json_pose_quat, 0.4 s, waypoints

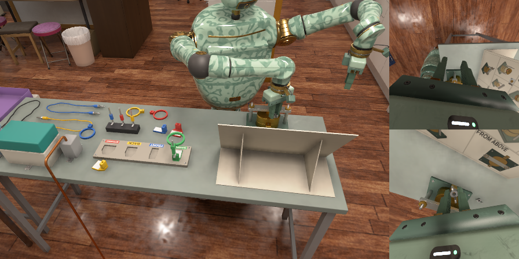R 447 71 137, 0 0 -100, 29 -96 0, 17. L 454 348 245, 0 0 -100, 83 -56 -1, 33. Base. Camera 1248 -367 855, -73 10 -67, 18 98 -4
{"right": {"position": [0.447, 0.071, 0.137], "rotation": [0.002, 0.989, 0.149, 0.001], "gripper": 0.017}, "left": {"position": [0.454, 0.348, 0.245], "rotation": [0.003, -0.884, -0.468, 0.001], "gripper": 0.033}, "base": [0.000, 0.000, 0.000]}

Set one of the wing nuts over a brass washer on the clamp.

{"right": {"position": [0.366, 0.035, 0.147], "rotation": [0.002, 0.994, 0.108, -0.006], "gripper": 0.000}, "left": {"rotation": [0.003, -0.883, -0.469, 0.001]}}
